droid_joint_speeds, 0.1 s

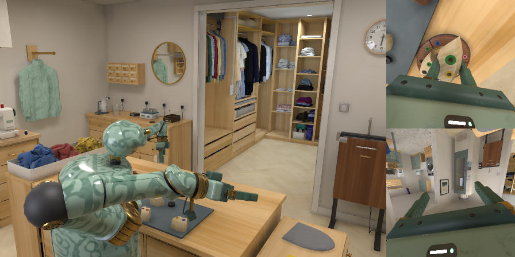R joints 53 140 -21 144 81 -22 58, 401 -354 1296, 96 6 -29, -12 97 -21, 110. L joints 111 79 -95 48 -134 121 80, 389 712 1037, 0 -1 -100, 47 88 -1, 42. Torso joints 313. Base. Camera 36 -1067 1671, 29 93 -23, 96 -30 1

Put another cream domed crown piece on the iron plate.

[0.02, 0.03, 0.02, 0.02, 0.03, 0.00, 0.00, 0.00, 0.00, 0.01, 0.00, -0.02, 0.01, -0.01, -0.02, 0.72, 0.000, -0.156, 0.135, -0.34]
